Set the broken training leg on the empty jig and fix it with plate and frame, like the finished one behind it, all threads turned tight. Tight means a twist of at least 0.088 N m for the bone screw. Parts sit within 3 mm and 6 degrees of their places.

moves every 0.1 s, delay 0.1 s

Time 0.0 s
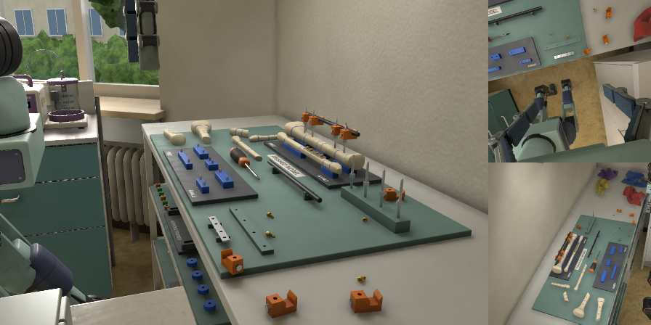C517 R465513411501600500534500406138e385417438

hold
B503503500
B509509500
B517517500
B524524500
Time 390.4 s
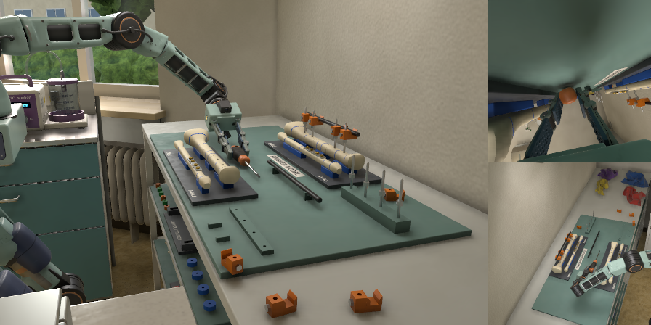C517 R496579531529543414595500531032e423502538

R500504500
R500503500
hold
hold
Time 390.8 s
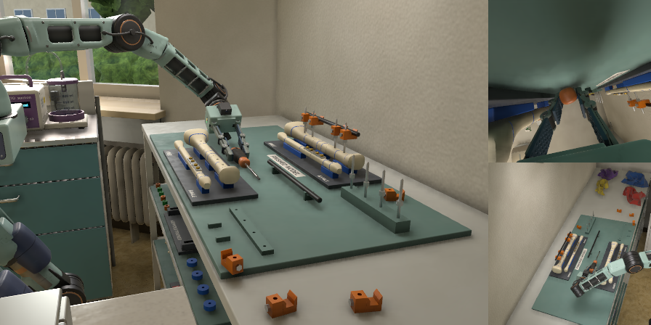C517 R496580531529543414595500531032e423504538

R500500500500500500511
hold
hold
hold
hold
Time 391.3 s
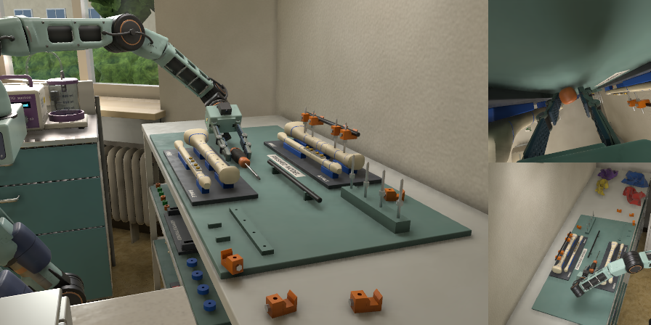C517 R496580531529543414595500531043e423504538

hold
R500493500
R500484500
R500473500
R500465500
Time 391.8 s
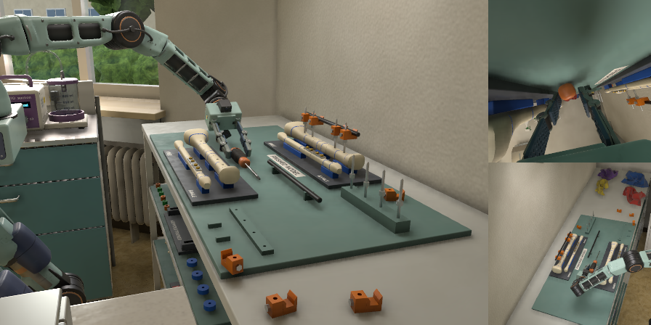C517 R496577531529543414595499531043e423501538

R500458500
R500454500
R500455500
R500458500
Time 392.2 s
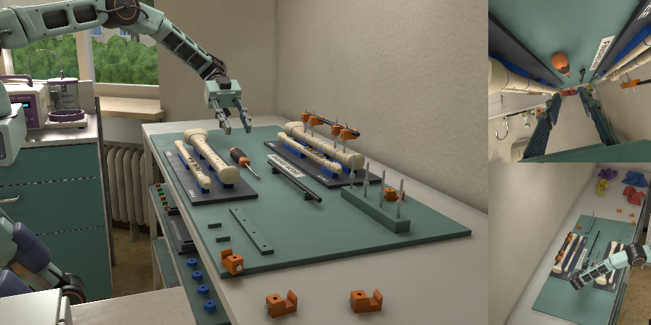C517 R496559531529543414595499532043e421487537

R500463500
R500470500
R500480500
R500487500
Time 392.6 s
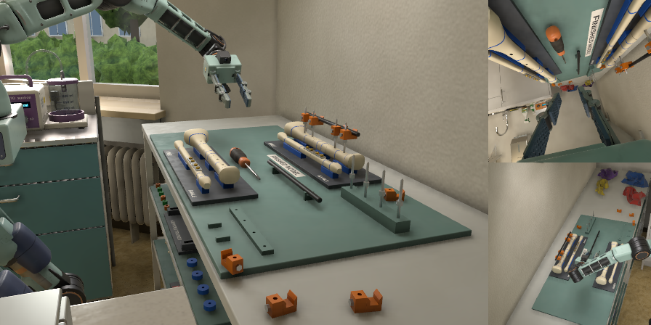C517 R496543531529543415595499532043e418477535

hold
hold
R500500500
hold
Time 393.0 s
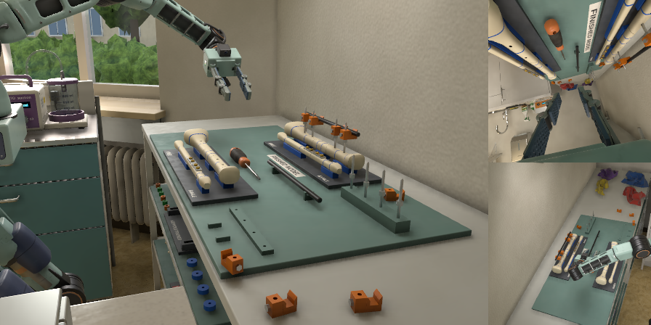C517 R496540531529543414595500532043e418475535

hold
B502497500
B504492500
B507487500
B511481500
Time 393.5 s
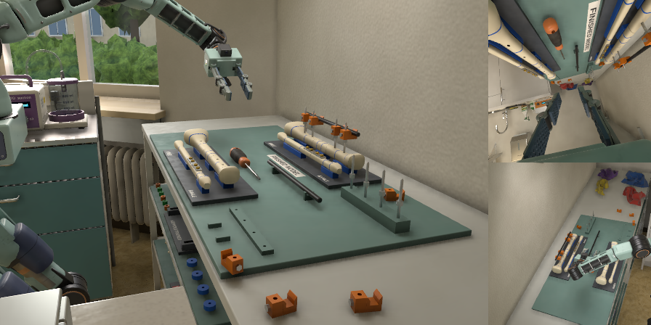C517 R497540530529543414595500532043e419475534

B514476500
B515473500
B517470500
B519467500
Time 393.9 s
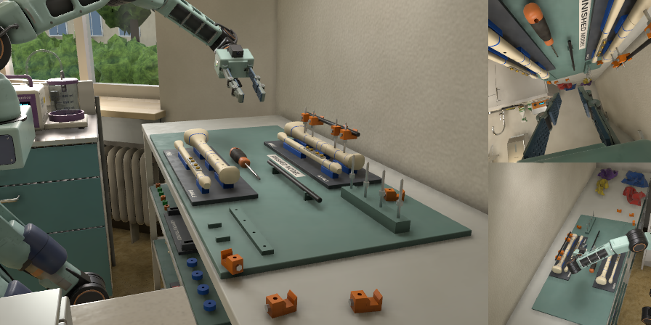C517 R506540523529543414595500531043e428475526

B519465500
B520464500
B520464500
B520466500
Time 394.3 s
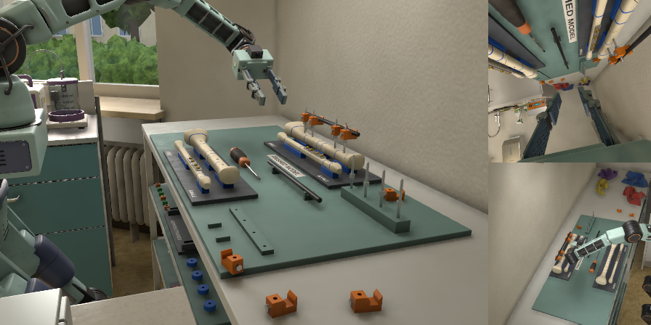C517 R519540511529543414595500531043e441475515

B519467500
B517469500
B515472500
B513477501
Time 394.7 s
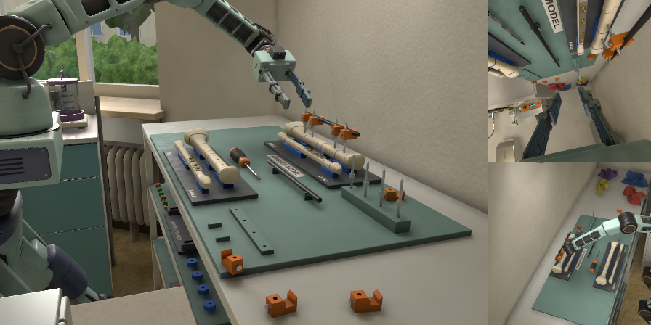C517 R532540500529543414595500531043e454475504

B511481501
B508487500
B504492499
hold
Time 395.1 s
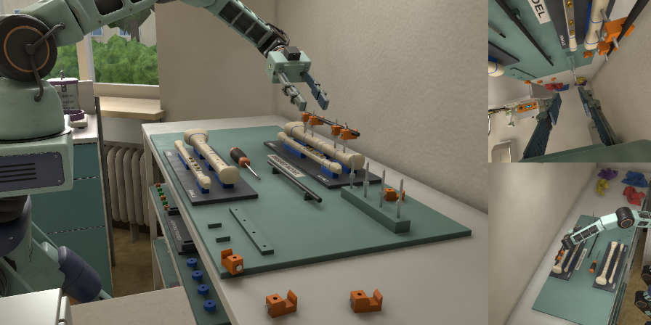C517 R539540494529543414595500532043e461475498

hold
hold
hold
hold
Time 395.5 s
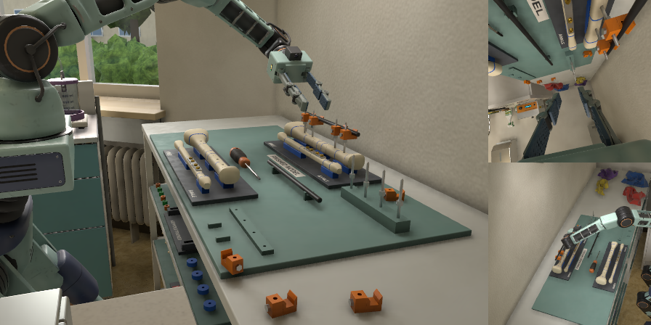C517 R540540494529543414595500531043e462475497

R504496492505500502491
R509494483512500504500
R516502470526500509500
R520515462540500513500
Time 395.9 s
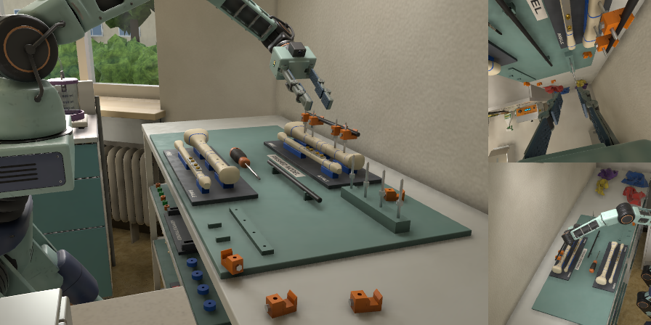C517 R541538490527550418595500531034e463469493

R521520459547501515500
R519521462547500515500e515469422
R520523465543500513500e518488429
R519523467535500510500
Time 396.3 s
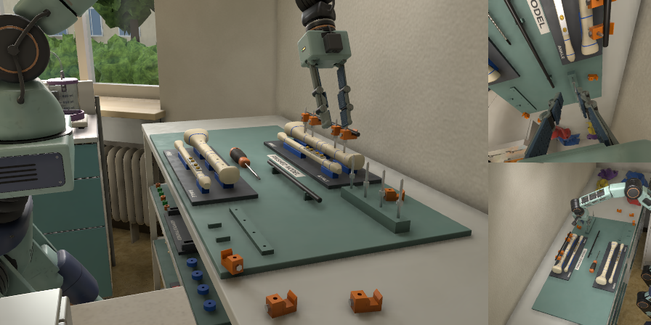C517 R550546474511593465595501531034e469450461

R514520478522500506500
R507516487511500503500
R502508496504500501500
R500503499
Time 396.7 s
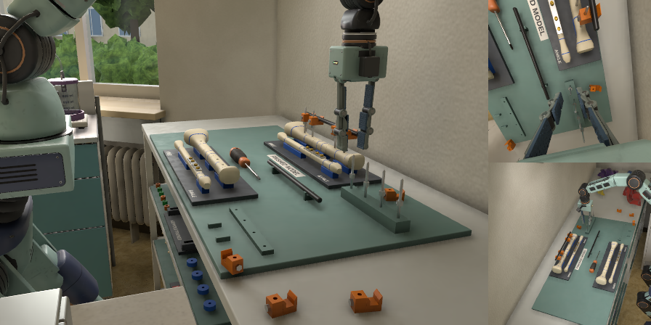C517 R557554463501600500595499531034e477453442

hold
hold
hold
hold
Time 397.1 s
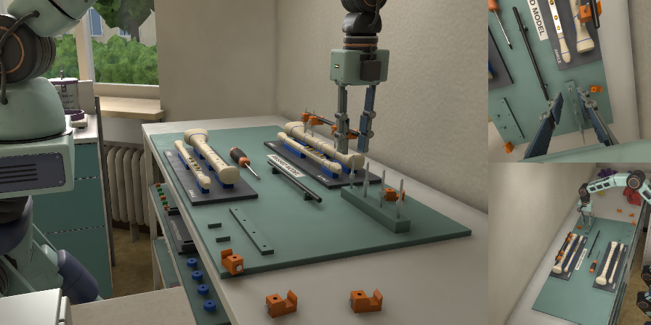C517 R557555463500600501595499531034e477453441

hold
R501508498500500500497
R502518497
R501526497
R500527499
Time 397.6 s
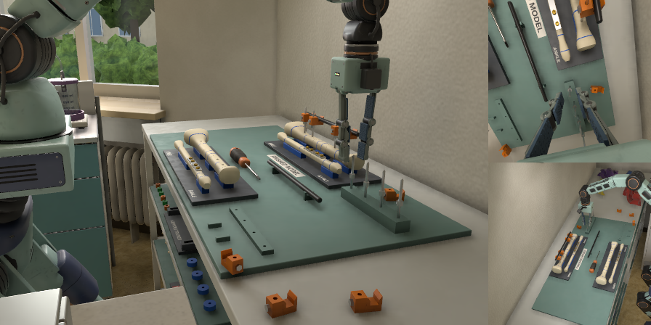C517 R557560462500600501595500531031e479455441

R500523499
R500516500
R500507500
hold
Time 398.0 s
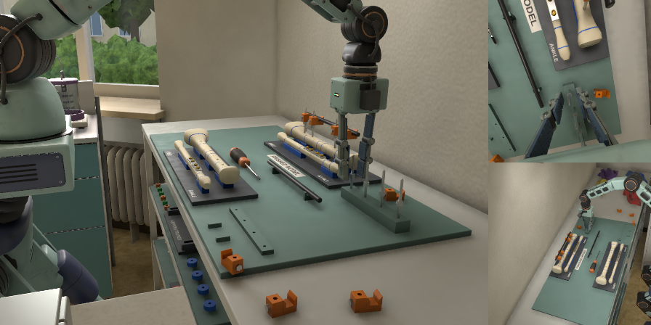C517 R557569462500600501595500531031e481458441

R500500500
R500500500500500500475
hold
hold
hold
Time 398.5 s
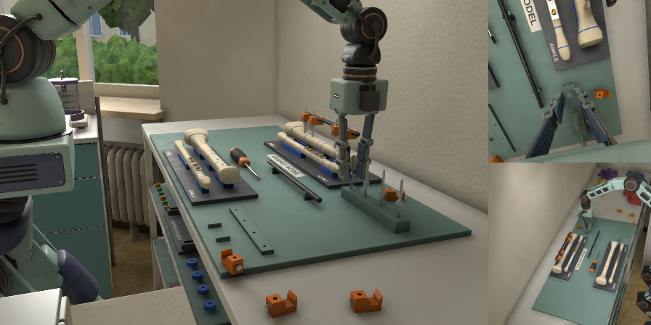C517 R557569462500600501595499531021e482459441

hold
hold
hold
hold
R500491500
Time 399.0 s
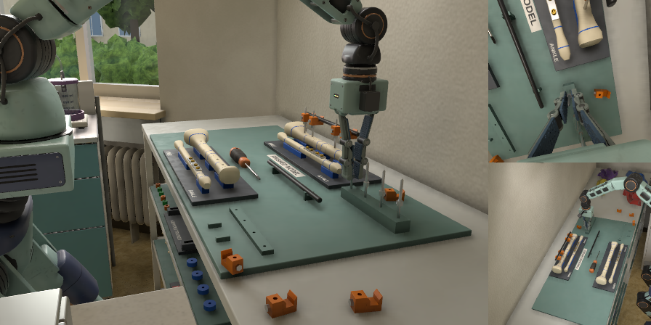C517 R557569462500600501595499531010e482459441

R500482500
R498475502
R495473505
R481473516
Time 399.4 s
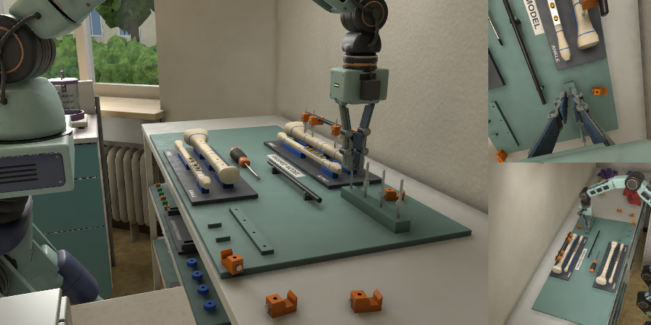C517 R557562462501600501595499531010e479455441

R467475528
R457482536
R452489539
R451494541
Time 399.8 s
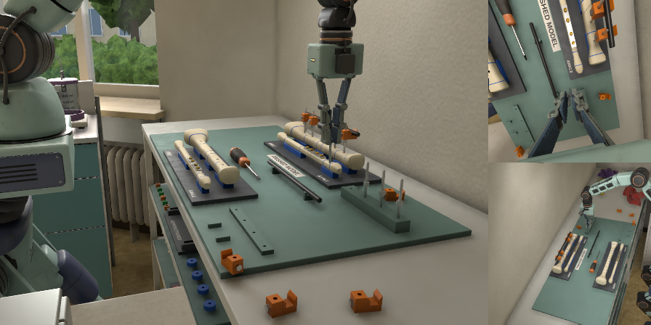C517 R544552473501600501595499531010e469444444

R452495541
R452496540
R452495540
R451495540
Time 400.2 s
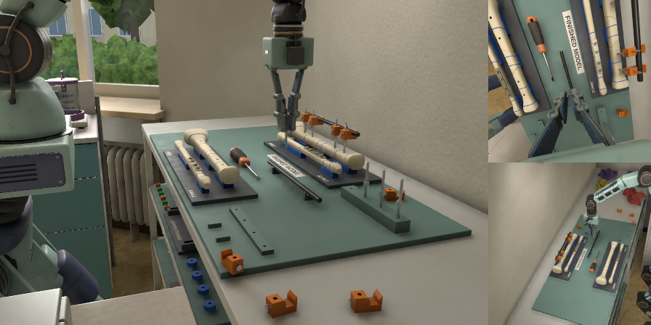C517 R522550491501600500595499531010e457435451

R451496541
R450496542
R450495541
R451496541
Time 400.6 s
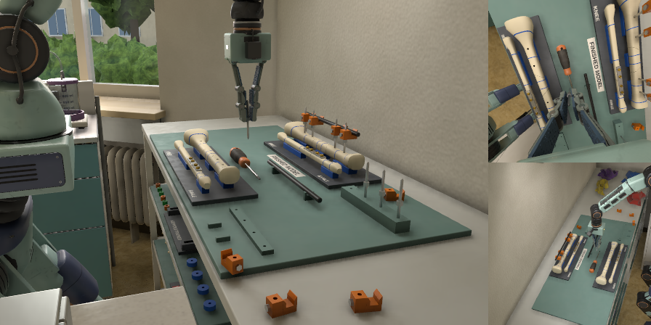C517 R500548508501600500595499531010e447430456

R453498539
R456503537
R462506532
R475510521
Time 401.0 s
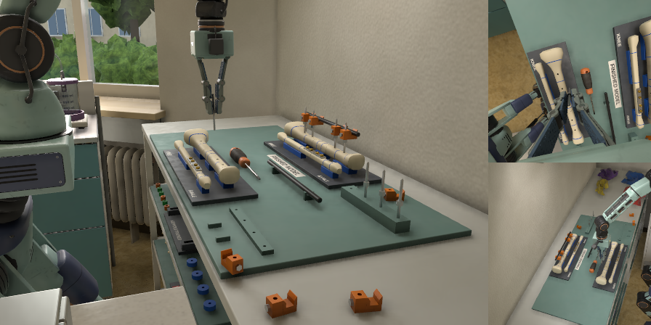C517 R479547525501600500595499531010e440429462

R488512511
R496508504
hold
hold
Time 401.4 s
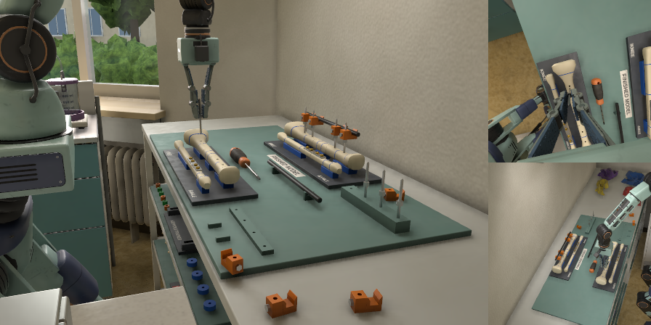C517 R472551531500600500595500531010e440431467

hold
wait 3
R500501500
R500503500
R500505500
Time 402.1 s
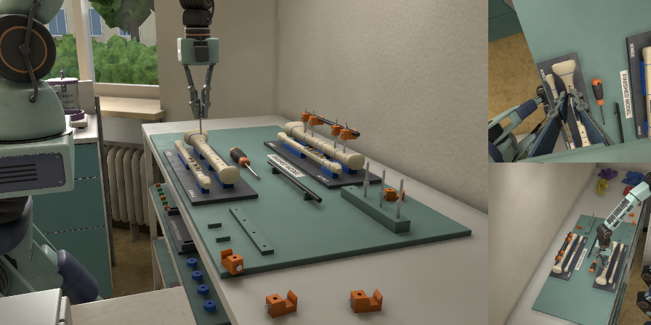C517 R472552531500600501595500531010e440431467

R500505500
R500504499499500501500
R500504499
R500504500
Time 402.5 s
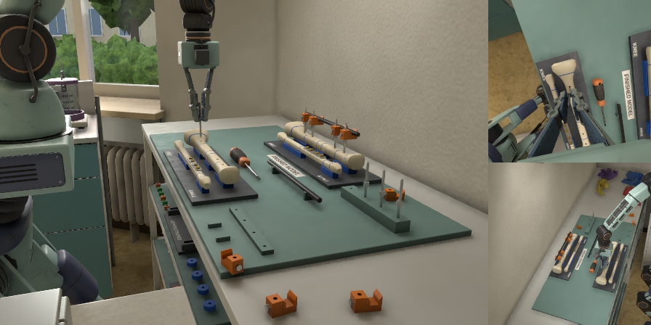C517 R472554531499600500595501531010e441432468

R500504500
R499504500
R500504500
R500503500
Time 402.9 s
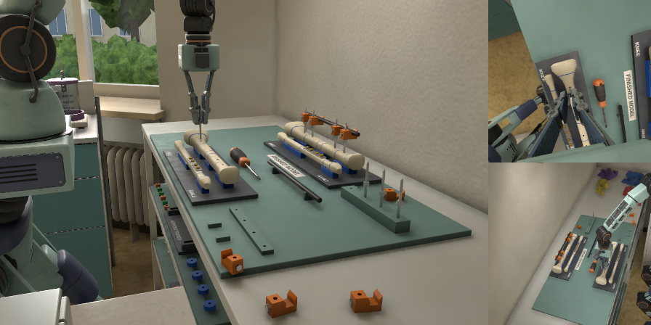C517 R472555531499600500595501531010e441432468

R500503500
R500503500
R500503500
R500503500
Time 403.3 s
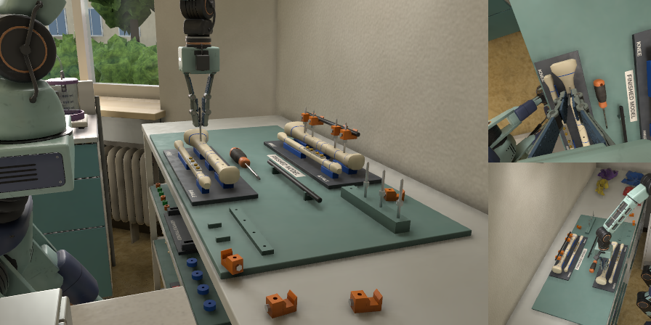C517 R472557531499600500595501531010e442433469

R500504500
R500505500
R500505500
R500504501499500500500
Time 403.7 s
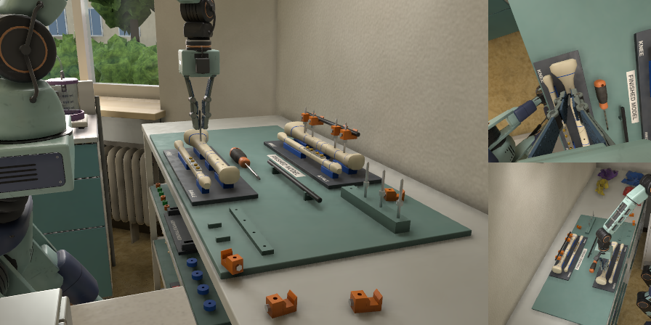C517 R472559531499600500595501531010e443433470

R500503501498500501500
R501502501498500501500
R501502501498500501500
R501502501498500501500
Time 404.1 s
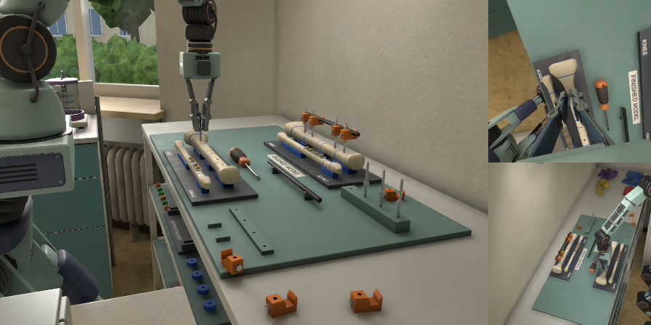C517 R472560532498600497595503531010e444435471

R500502501497500502500
R500502501
R499502501
hold
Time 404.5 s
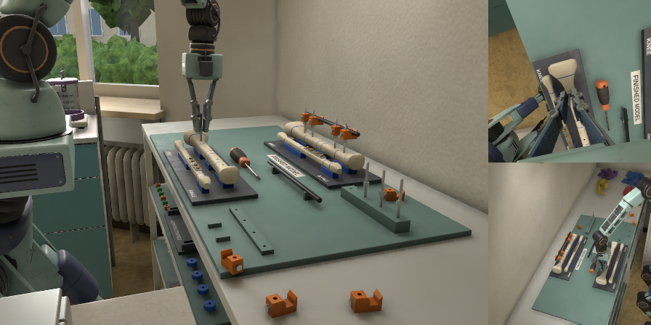C517 R472561532496600494595506531010e445437473

R500500500
hold
hold
hold
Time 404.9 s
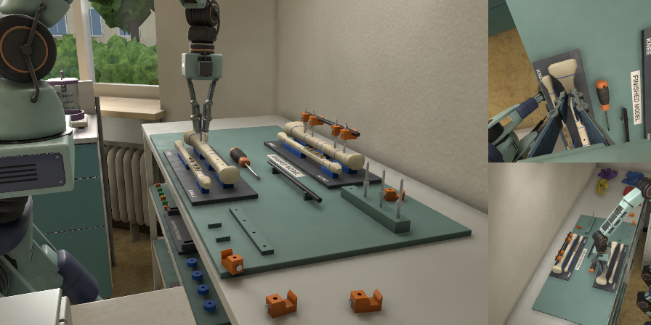C517 R472561532496600494595506531010e445437474

hold
hold
R500500500500500500513
hold
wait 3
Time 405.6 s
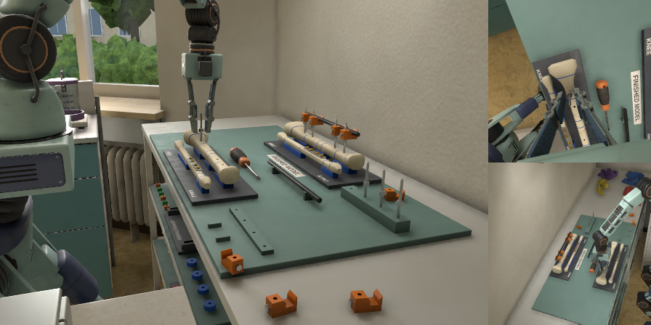C517 R472561532496600494595505531024e445437474

hold
R500493500
R499486500
R500480500
R500478500
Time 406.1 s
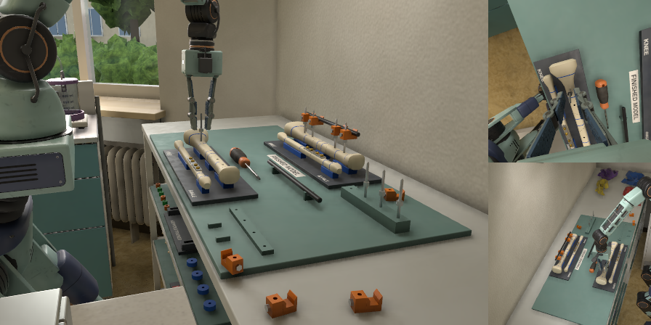C517 R472558532496600494595505531024e444436472

R501475501
R502474498499501500510
R510475489499506500500
R521477480500514499500
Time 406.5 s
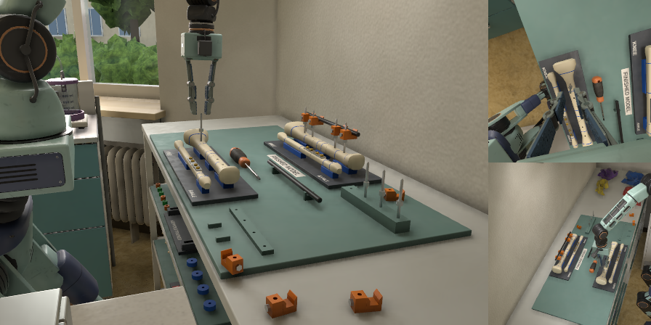C517 R472547532496600494595505530025e441432469

R534484469500525498500
R541494461499534498500
R546501457499541497500
R545504458499545497500
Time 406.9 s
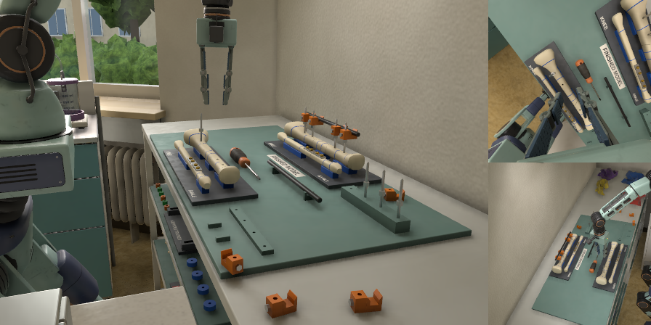C517 R486540519497600495600503496034e440429462

R543505459499548497500
R542506460500549497500
R541505462500549497500
R539505463499549497500
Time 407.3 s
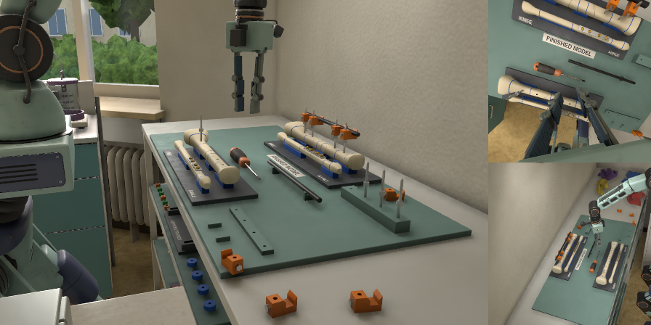C517 R505542502497600497573500432034e445430459

R539505463499550497500
R539505463500550497500
R539505463500549497500
R540505463500549497500
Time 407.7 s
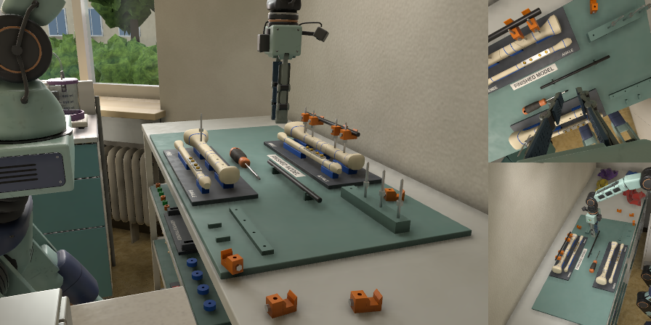C517 R523545485498600498506498400034e451434458

R541505462500548498500
R542505460500547498500
R544507458500545498500
R543508459501540498500
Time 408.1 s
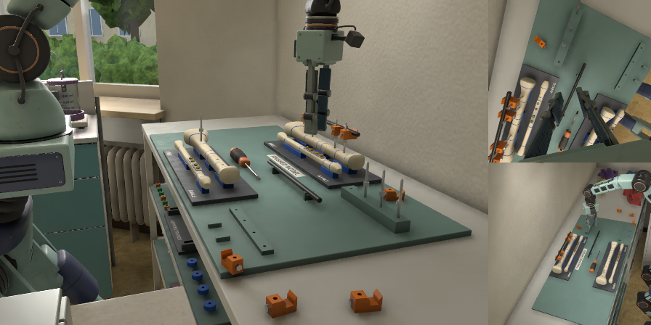C517 R541547469499600499437499422034e462441458

R539511463501532499500
R532514469500524499500
R521515480500514499500
R511514491500506499500
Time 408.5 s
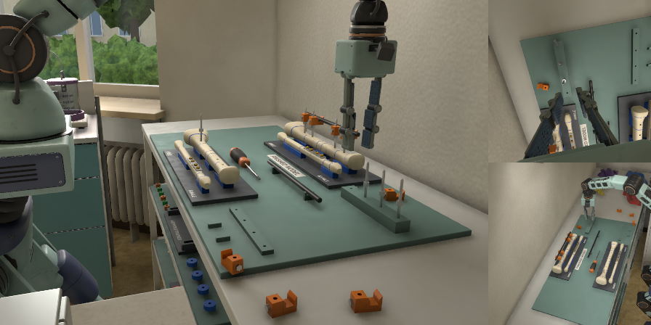C517 R558552452500600500407500463034e475454455

R504508497500502499500
hold
hold
R500500500
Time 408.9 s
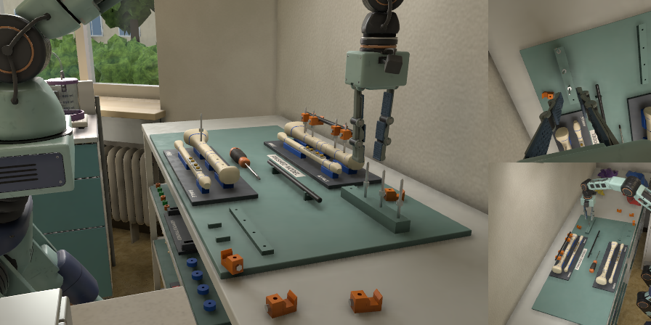C517 R561555450500600501405500469034e478457454

hold
R500500500
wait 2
R500508500
R500518501
R500526501
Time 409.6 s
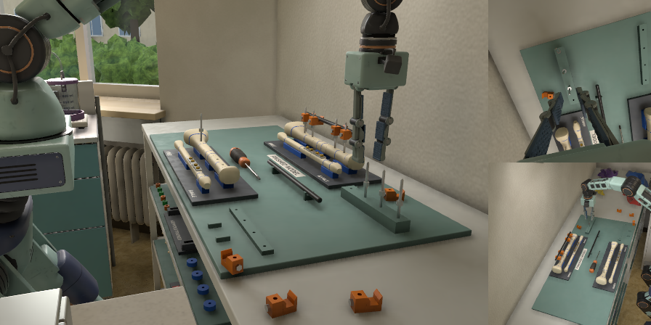C517 R561556450501600501405501468034e478457454

R500527500
R500522500
R500515500
R499508500
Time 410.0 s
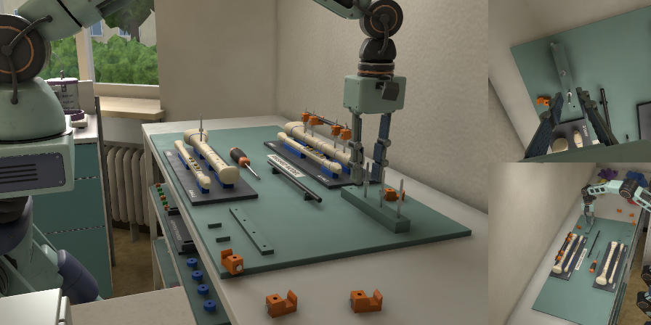C517 R561567450500600501405500468034e481462454

hold
hold
hold
R500500500500500500473
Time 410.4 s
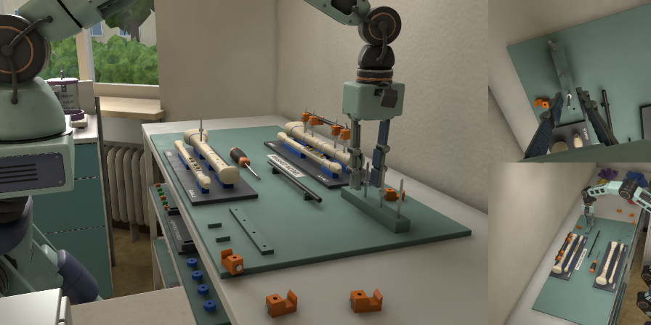C517 R561569450500600501405501468034e481462454

hold
hold
hold
hold
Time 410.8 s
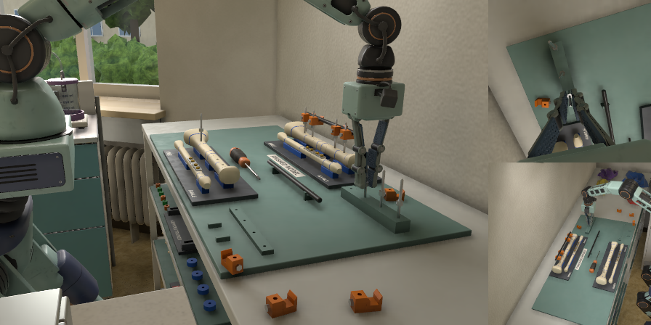C517 R561569450500600501405501468011e481462454

hold
R500500500500500500495
hold
hold
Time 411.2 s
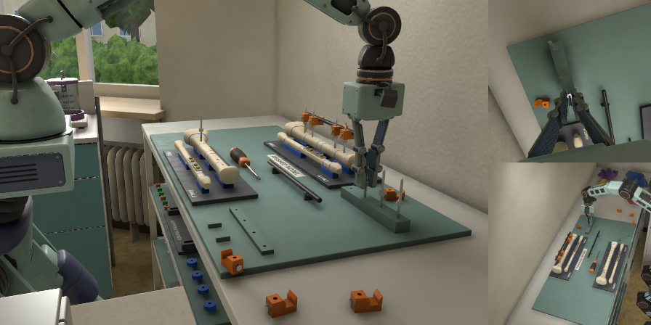C517 R561569450500600501405501468010e481462454

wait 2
R501491500
R500482500
R498474501
R494473505
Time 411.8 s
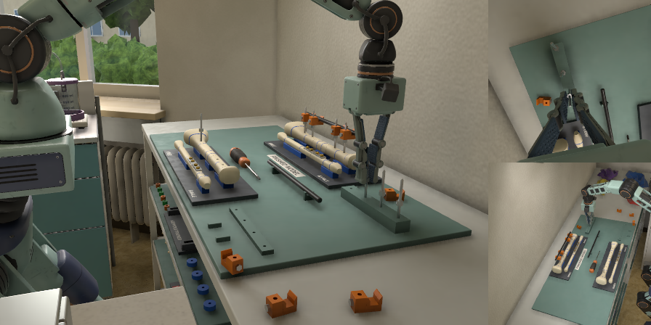C517 R561566450500600501405501468010e480461454

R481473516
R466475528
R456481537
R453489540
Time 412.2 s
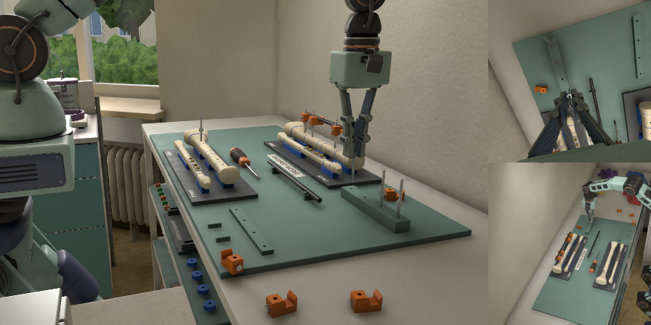C517 R553554457501600501405501468010e471450457

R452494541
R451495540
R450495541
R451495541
